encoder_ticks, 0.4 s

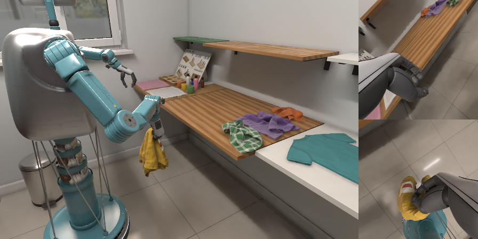R joints 31 36 -50 105 46 -82 125, 406 -126 770, -9 73 -68, 22 -65 -73, 0, tips 24 52 118, 23 59 124, 5 37 97. L joints 36 80 -44 125 58 -47 31, 436 313 927, 2 -5 -100, -94 33 -3, 23, tips 15 -28 124, 21 -67 126, 4 -66 125. Torso joints 314. Base. Camera 20 -1112 1328, 44 80 -41, 87 -49 -2
2404,2459,1477,3239,2572,1120,3476,0,24,52,118,23,59,124,5,37,97,2457,2960,1543,3468,2706,1516,2396,23,15,-28,124,21,-67,126,4,-66,125,314,0,0,2048

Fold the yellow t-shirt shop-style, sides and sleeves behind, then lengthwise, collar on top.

2468,2440,1483,3310,2594,1034,3533,0,21,66,110,20,41,116,5,34,94,2450,3016,1550,3493,2739,1545,2395,23,15,-28,124,21,-67,126,4,-66,125,313,0,0,2048
